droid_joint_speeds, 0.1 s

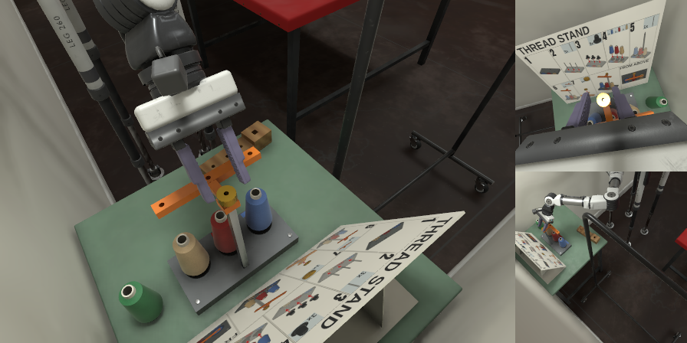R joints -53 109 91 100 -77 -65 119, 881 32 1076, 59 7 -80, 12 -99 0, 40. Torso joints 673. Base. Camera 1108 -9 1379, -58 22 -79, 43 90 -7

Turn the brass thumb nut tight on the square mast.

[0.27, -0.06, -0.07, -0.61, -0.68, -0.50, 0.57, 0.64, 0.000, 0.000, 0.000, 0.00]
